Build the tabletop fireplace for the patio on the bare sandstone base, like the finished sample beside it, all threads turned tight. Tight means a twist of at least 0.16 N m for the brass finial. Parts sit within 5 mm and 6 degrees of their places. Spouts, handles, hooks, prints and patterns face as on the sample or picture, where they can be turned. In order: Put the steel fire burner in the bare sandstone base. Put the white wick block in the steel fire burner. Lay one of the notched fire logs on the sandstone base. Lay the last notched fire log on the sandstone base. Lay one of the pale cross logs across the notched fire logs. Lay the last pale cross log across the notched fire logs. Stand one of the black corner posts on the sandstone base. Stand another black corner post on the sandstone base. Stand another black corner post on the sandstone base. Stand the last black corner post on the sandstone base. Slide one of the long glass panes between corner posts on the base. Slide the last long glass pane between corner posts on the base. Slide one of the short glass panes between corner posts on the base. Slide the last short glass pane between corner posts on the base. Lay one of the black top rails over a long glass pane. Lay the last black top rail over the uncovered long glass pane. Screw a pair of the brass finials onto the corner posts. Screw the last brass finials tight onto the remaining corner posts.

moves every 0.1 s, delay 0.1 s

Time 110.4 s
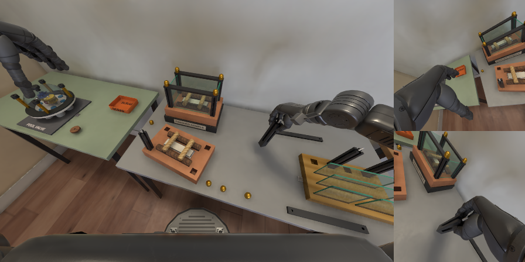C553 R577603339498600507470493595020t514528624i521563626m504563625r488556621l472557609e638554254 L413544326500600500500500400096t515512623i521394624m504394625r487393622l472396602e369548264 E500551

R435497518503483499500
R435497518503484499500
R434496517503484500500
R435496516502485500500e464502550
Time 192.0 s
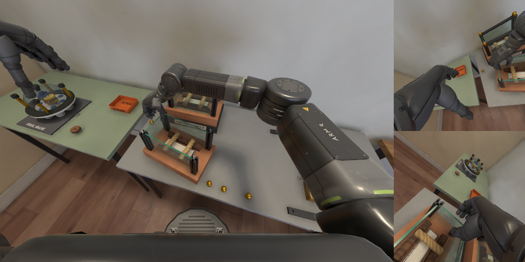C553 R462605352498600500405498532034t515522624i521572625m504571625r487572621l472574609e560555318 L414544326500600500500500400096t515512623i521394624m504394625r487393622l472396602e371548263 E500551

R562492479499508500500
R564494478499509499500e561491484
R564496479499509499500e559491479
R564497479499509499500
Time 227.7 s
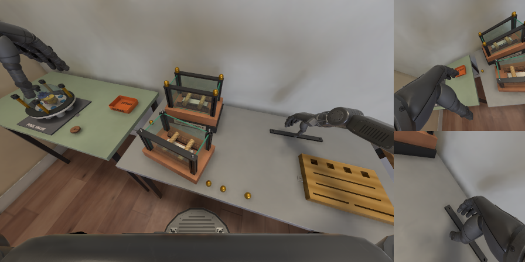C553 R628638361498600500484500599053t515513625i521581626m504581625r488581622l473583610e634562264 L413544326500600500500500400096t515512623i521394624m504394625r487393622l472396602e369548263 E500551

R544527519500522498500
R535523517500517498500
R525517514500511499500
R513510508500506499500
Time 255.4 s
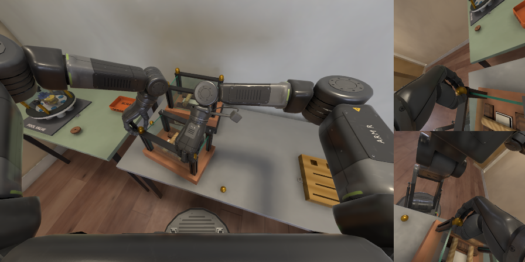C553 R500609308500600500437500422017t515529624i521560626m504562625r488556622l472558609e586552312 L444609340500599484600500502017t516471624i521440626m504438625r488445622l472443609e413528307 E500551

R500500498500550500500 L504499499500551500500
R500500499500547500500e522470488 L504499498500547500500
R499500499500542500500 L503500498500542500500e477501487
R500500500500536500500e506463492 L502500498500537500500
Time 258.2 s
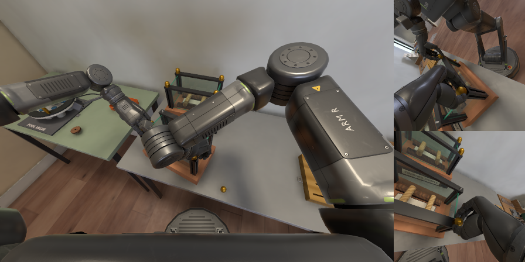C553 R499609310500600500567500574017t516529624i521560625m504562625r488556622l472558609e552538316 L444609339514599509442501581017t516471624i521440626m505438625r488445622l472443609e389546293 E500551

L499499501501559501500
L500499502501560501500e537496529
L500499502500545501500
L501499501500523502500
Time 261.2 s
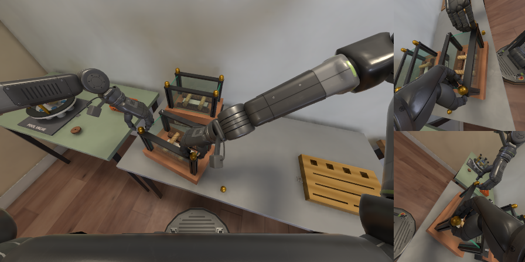C553 R500608309500600500404500530031t515524625i521570625m504569625r488570622l472572609e588516304 L444608340483598496404483480031t515476624i521430626m504430626r488430622l472428609e381538282 E500551

R501499499499490500500 L502498499500490500500
R500499498500490500500 L501499498500490500500
R498499500501490501500e464467490 L501499499501490500500
R500499501501490501500e451461485 L500499500501490500500
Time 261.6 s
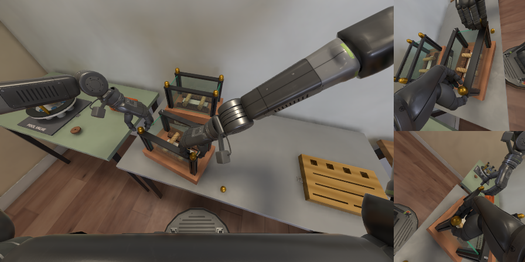C553 R499608310500600500401500515031t515524625i521570625m504569625r488570622l472572609e577505301 L444608340484598494407483466031t515476624i521430626m504430626r488430622l472428609e380537281 E500551

R501498500500490500500e463473488 L500498500500490500500
R502499498499488500500e484491496 L500499499500489500500
R502499498499483500500e496502502 L502499499500484500500
R503500499500479500500e495504504 L503498500500479500500
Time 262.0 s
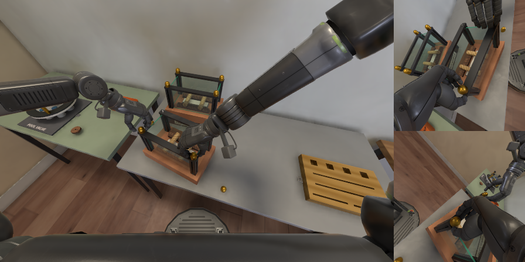C553 R500608310499600499400499497031t515524625i521570625m504569625r488570622l472572609e568498298 L445608340485599491415483450031t515476624i521430626m504430626r488430622l472428609e379536280 E500551

R502500499501476499500e493505505 L501498500500476501500
R501499498500475500500 L500499499500476501500
R499499498500471500500e496511509 L500499499500472500500e497503497
R499499498500463500500e499520515 L500499499500464500500e496513498
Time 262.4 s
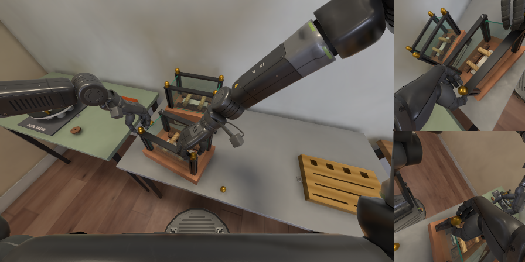C553 R499608310500600499408500461031t515524625i521570625m504569625r488570622l472572609e565501301 L444608340489598486438482424031t515476624i521430626m504430626r488430622l472428609e378535278 E500551

R500499499500457500500e501529519 L500499500500457500500
R502499499500452500500e500536522 L500499500500452500500
R502500499500451500500e497541522 L500498500500449500500
R502500500501466500500 L500498500500446500500
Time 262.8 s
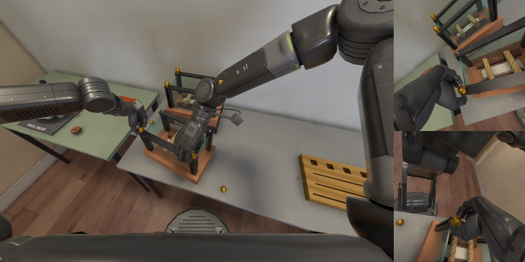C553 R499608309500600500452500413031t515524625i521569625m504569625r488570622l472572609e566515309 L444608340500598482498482402031t515476624i521430626m504430626r488430622l472428609e380536281 E500551

Re497513506 L500499499500445500500
R502498498500497500500 L500499498500444500500
L500499497500444501500
L500499497499444501500
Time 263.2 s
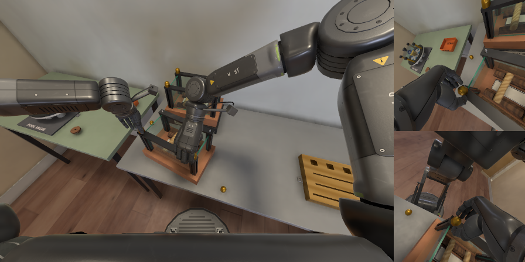C553 R500608309500600500463500407031t515524625i521569625m504569625r488570622l472572609e565518311 L444608340511598487560482422031t515476624i521430626m504430626r488430622l472428609e386534288 E500551

L501499498499444500500e525500524
R500500499 L501500498500445500500
L501499497500447500500e520502517
L501499497500465500500
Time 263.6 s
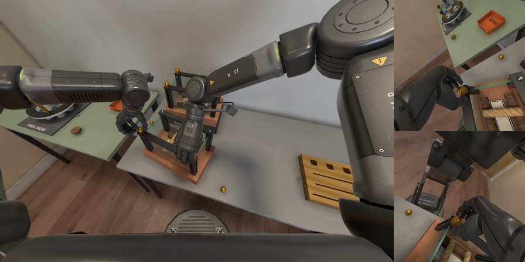C553 R499609309500600500463500407031t515524625i521569625m504569625r488570622l472572609e565519311 L444608340518598500598482498031t515476624i521430626m504430626r488430622l472428609e397535299 E500551

L501498498500485500500
hold
hold
hold
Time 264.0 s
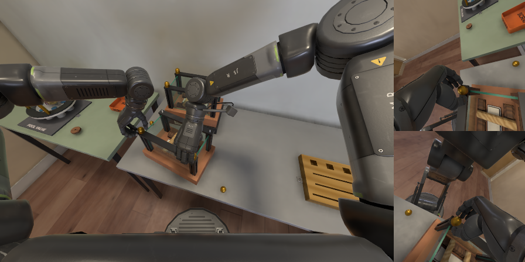C553 R499609309500600500463500407031t515524625i521569625m504569625r488570622l472572609e565519311 L444608339518598502598482511031t515476624i521430626m504430626r488430622l472428609e399535300 E500551

Rt500506500i500496500m500495500r500495500l500495500 L501500500t500495500i500506500m500506500r500505500l500505500
R501500500e503504501
Rt500506500i500496500m500495500r500495500l501495500e503506502 L501500499t500495500i500506500m500506500r500505500l500505500
R501500499t500505500i500496500m500495500r500495500l501494500 Lt500496500i500502500m500506500r500505500l501506500
Rt500500499i500501500m500495500r500495500 Lt500501500m500506500r500505500l501506500
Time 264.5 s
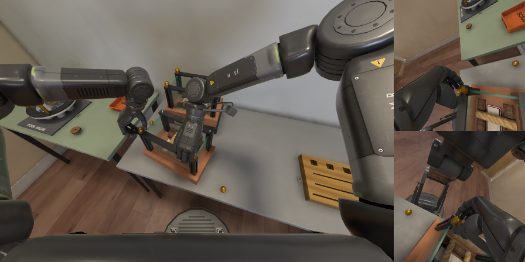C553 R499609309500600500463500407022t515529625i521567625m504565625r488565622l472568609e566520311 L444608340518598502598482511022t515472624i521435626m504436626r488435622l472433609e399536300 E500551

Rm500495500r500495500l500495500 Lt500499499i500503499m500502499r500506500l500506500
Rt500506498i500497499m500499499r500496500l500497500 Lt500492498i499507498m500502498r500506500l500505500
R501499499500501500500t501514497i499494499m500499499 L501499499500501500500t501485496i499508498r500504500
R501499499500507500500 L501499499500507500500m501502499
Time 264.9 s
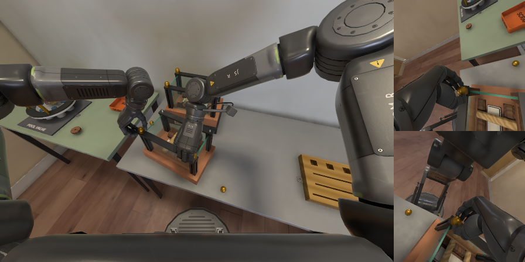C553 R499609309500600500463500407020t515529624i521566625m504562626r488559622l473561609e566520311 L444608340518598502598482510020t515472624i521436626m503438625r488442622l472441609e399536300 E500551

R501499499500516500500i499494499m501497499 L501499499500516500500m501503499
R501499499501533500500t501512497i500492498m501495498 L501499500500532500500t501489497i500509497
R502499499501549500500 L502499501500547500500m500504498e484496486
R502499499500557500500 L502499500501555500500t500488496
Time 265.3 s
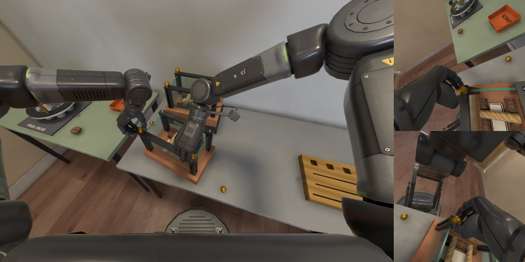C553 R499609309501600500441500419018t515532624i521566626m504563626r488559622l473561609e570518310 L444608340518598497598482487019t515470624i521436626m504438626r488443622l473442609e396535298 E500551

R501499499500558501500t501513496i499492498 L502499500501556500500t501486496i499509497m500505498e476499477
R500498499500559501500t502515496i499491498 L502499500500556500500t501484495i499510497
R500498499500559500500t502517495m500494498 L502499500500556500500
R501499500501558500500i499490497 L502499499500557500500e477505473
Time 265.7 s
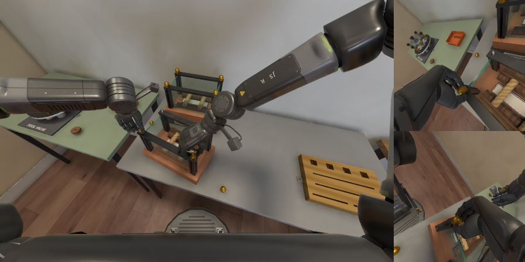C553 R499609309500600499400500499018t515532624i521566626m504563626r488559622l473561609e572501300 L444608340509598484551482416018t516470624i521436625m503438625r488443622l473442609e384536287 E500551

R501499500501558500500 L501499499501557500500
R501499500501555500500 L502499499501554500500
R501499500501553500500e454489490 L502499499500551500500e489504485
R501499500501551500500e470503502 L502499499500548500500
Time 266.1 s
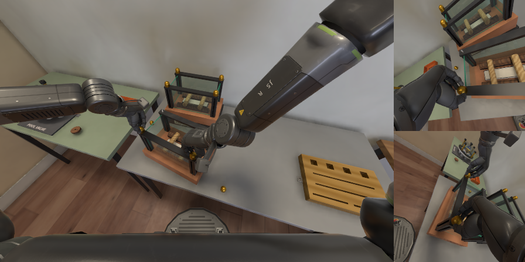C553 R500609310500600499431500572017t515532624i521566625m504563626r488558622l473561609e555493294 L444608340495598483476482405018t516470624i522436625m503438625r488443622l473442609e378538279 E500551

R501499500500548500500e486518516 L502499499500546500500
R501499499500547499500e495531526 L502499499500546500500
R501499499500547499500e497543532 L502499499500546500500t499485496i499511497e501512505
R500499499500549500500e498555535 L502499498500547500500e503522509
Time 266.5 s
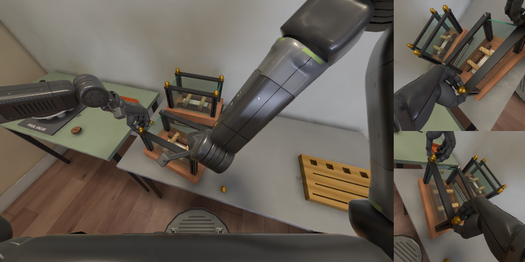C553 R500609310499600500484500599017t515532624i521566625m504563626r488558622l473561609e552500300 L445608340487598488428482433018t516470624i522436625m503438625r488443622l473442609e378539279 E500551

R500499499500552500500e497566535 L501499498499550500500
R500499499500554500500e496576531 L501499497499555500500
R502499499500539499500e496558519 L501499497500557500500
R502499499500517499500 L501499498500556500500
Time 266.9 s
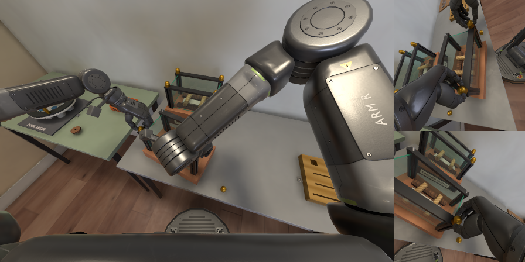C553 R500609309499600500555501583017t515532624i521566625m504563626r488558622l473561609e551526314 L445608340482598499402482497018t516470624i521436626m503438625r488443622l473442609e381545284 E500551

R502498499 L501499498500539500500
Rt503516495m500494497 L501499498500517500500
L501499498
hold
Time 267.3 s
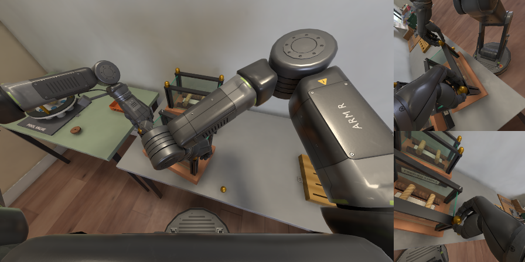C553 R500609309500600500567500574017t515532624i521566625m504562625r488558622l473561609e550532315 L444608339485599509415483549018t515470624i521436626m503438625r488443622l473442609e386547291 E500551

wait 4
R501497499
hold
hold
R501497499500499500500t501513496i500491497m501496498e501505501 L501498499500499500500t500487496i499509497
